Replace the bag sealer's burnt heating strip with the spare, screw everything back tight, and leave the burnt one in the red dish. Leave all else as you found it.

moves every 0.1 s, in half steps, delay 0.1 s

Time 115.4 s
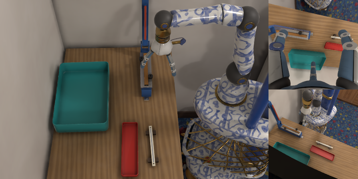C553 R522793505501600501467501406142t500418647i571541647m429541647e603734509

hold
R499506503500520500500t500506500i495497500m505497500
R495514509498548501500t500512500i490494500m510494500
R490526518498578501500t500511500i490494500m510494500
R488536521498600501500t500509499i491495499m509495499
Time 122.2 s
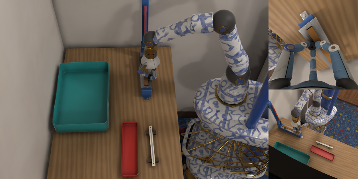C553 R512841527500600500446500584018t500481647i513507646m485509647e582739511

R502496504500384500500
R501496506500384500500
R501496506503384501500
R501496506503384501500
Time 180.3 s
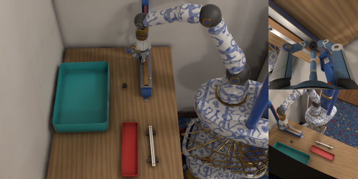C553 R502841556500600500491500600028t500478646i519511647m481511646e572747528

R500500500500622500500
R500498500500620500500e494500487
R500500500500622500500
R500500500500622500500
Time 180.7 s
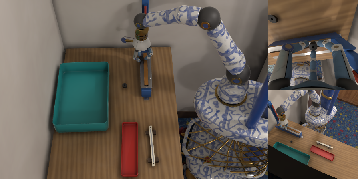C553 R502841557500600500571500570028t500478646i519511647m481511646e570747525

R499500498498620501500
R498500501498612501500
R501500502500574500500
hold
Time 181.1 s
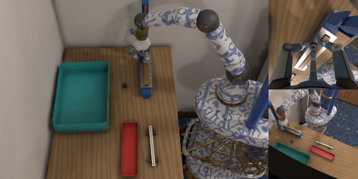C553 R502841556500600500600500497028t500478646i519511647m481511646e569747521

hold
R500498500500500500500
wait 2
Rt500502500i497499500m501499500
R500500500500498500500t500504500i495497500m503498500
Rt500504500
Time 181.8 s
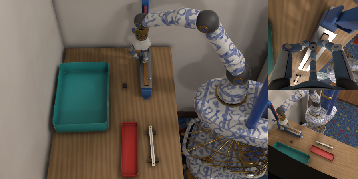C553 R502841556500600500600500491027t500478646i519511647m481511646e568747520

R500500500500498500500t500504501i495497500m504498501
R500500500500488500500t500504500i500500499m499500500
R500500500500468500500t500504498i493496496m505497497
R500500500500432500500t500508495i487492492m512493493
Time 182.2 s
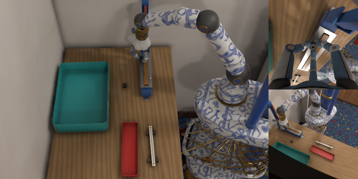C553 R502840556500600500600500495021t500482647i516510648m483510647e569747520

R500500500500400500500t500512493i483489490m517491491
R500498500500384500500i484489491
R502498499502380499500m515493492
R502498499501378502500
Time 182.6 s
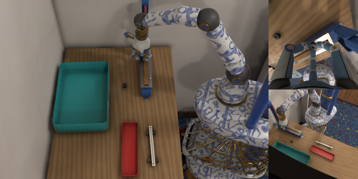C553 R502841557500600500589500546018t500483646i514509646m484509646e570747523

R502498499501378502500
R502498499500378500500
R502498499502380499500
R502498499500378500500
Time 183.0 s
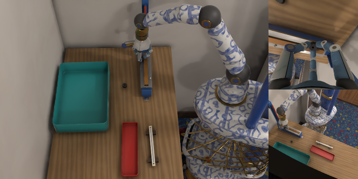C553 R502841556500600500522500598018t500483646i514509646m485509645e571747527

R502498499500380500500
R503498501500380500500e510502526
R503498501502380499500
R503498501502378499500
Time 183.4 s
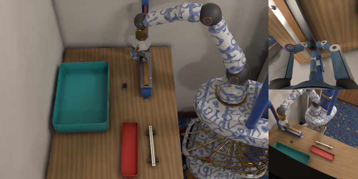C553 R502841556500600500431500573018t500483646i514509646m485509645e573747531

R503498501500378500500
R503498501500378500500
R501498502500378500500
R500498500502380499500
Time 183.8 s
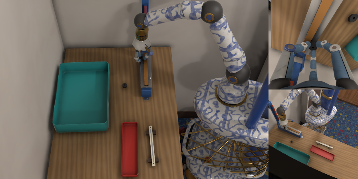C553 R502841556500600500400500494018t500483645i515509646m485509645e575748536

R501498502502380499500
R501498502501378502500e509508529
R500498500500378500500
R498498501500378500500
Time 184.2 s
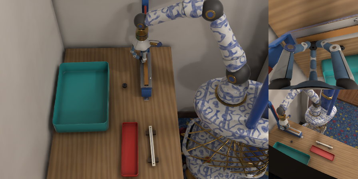C553 R502841556500600500440500420018t500483646i514509646m485509645e576749541

R498498501500388500500
R498498501501428502500
R500498500501472502500
hold
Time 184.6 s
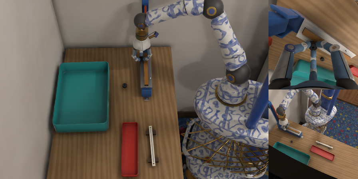C553 R502841556500600500510500401018t500483646i514509646m485509645e578751545

hold
Rt500507497i490491495m509495496
hold
Rt500504498i495496497m505497498
Rt500501500i499500500m501500500
R498500501500508500500t500499500i500501500m500501500
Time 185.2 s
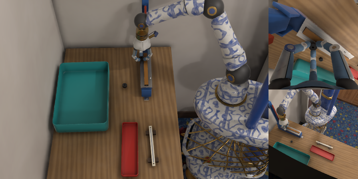C553 R502840556500600500512500401019t500483646i515508647m484509646e578750545

R500500500500520500500i501501499m499501499
R500500500500548500500t500498499i501501499m498501499
R500500500500586500500
R500500500500612500500
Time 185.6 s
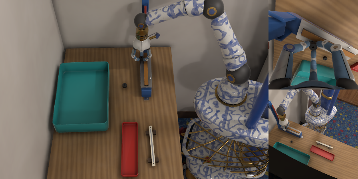C553 R502840556500600500488500401024t500480646i517510646m482511646e578750544

R500498500498620501500i502501500
R502498499498622501500
R502500499497620499500t500499501m500500501
R500500500499620498500
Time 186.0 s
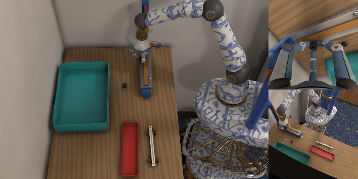C553 R502840556500600500417500445026t500480645i518511646m482511645e576748539

R500500500499622498500t500498501i501500500m499500501
R500500500500620500500
R500500500500622500500e495496485
R500498500500620500500
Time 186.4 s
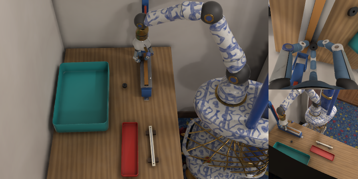C553 R502841556500600500402500518028t500478646i519511646m481511646e574747534

R500498500498622501500
R500500500498622501500
R498500501500620500500
R498500501500620500500
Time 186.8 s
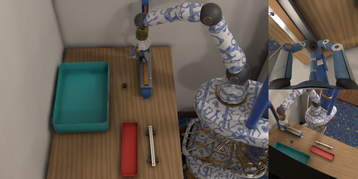C553 R502841556500600500460500592028t500478646i519511646m481511647e573747530

R500500500500622500500
R500498500500620500500
R500498500498620501500
R500500500498620501500
